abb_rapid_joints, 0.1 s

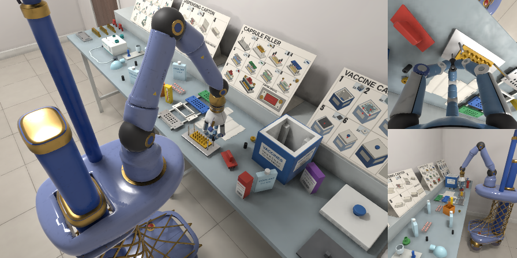R joints -21 28 -21 127 19 30 -109, 412 15 84, -3 -1 -100, -8 100 0, 9, tips 0 -12 145, 11 6 146, -11 7 146. Torso joints 562. Base. Camera -159 -570 906, 44 57 -69, 79 -62 0
MoveAbsJ [-21.4,27.9,-21.4,126.9,19.3,30.0,-109.5], vmax, fine, tool0;
g_MoveTo 8.8;
Set_thumb [0.0,-11.7,145.3];
Set_index [11.3,6.5,145.8];
Set_middle [-10.7,6.5,145.6];
Set_torso [561.5];
Set_base [0.0,0.0,0.0];

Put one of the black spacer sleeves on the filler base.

MoveAbsJ [-20.3,31.8,-20.1,127.0,23.2,26.4,-113.0], vmax, fine, tool0;
g_MoveTo 7.2;
Set_thumb [2.0,6.3,134.5];
Set_index [-14.5,-8.8,126.0];
Set_middle [11.3,-3.6,131.6];
Set_base [0.1,-0.1,0.0];
